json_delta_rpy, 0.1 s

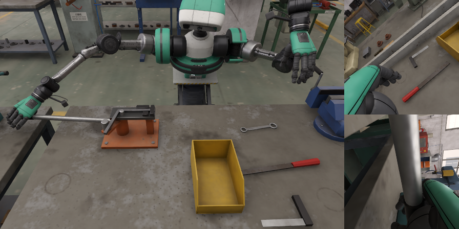R 531 -841 49, 15 -70 -70, 98 1 20, 21, tips 15 29 124, 21 65 125, 4 65 125, -12 66 122, -27 68 109. L 568 264 326, 0 0 -100, -100 0 0, 96, tips 15 12 123, 21 -106 124, 4 -106 125, -13 -107 122, -28 -104 102. Camera 1269 -168 707, -77 1 -64, 1 100 0

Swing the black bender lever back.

{"right": {"position": {"x": 0.3, "y": 0.4, "z": -0.1}, "grip": 0.07}}
